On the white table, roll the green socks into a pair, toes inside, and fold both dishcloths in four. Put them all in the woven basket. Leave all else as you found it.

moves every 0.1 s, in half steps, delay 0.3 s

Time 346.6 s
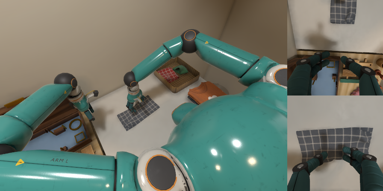C552 R480673362500600500420500440037t500472646i512527646m488527647e544582381 L425641335500600500553500415027t500523645i512479646m488478646e423564262

R501508498
hold
hold
Rt500504500i500497500m500496500
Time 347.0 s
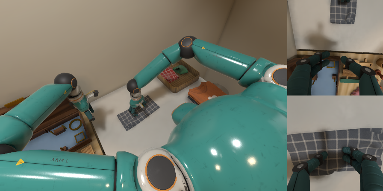C552 R480680361500600500420500441037t500472645i512526646m488526646e543586381 L425640335500600500553500415027t500523645i512479646m488478646e423564262

Rt500505500i500496500
Rm500496500
Rt500505500i500496500m500496500
Rt500505500i500496500m500496500
Rt500505500
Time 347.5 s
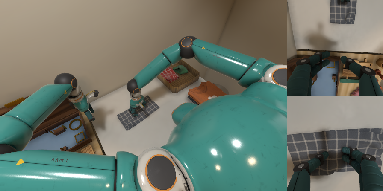C552 R480680361500600500420500440030t500476645i512523646m488523646e543586381 L425641335500600500553500415027t500523645i512479646m488478646e423564262

Rt500505500i500496500m500496500
Rt500504500i500496500
Rt500504500m500496500
Rt500504500i500496500
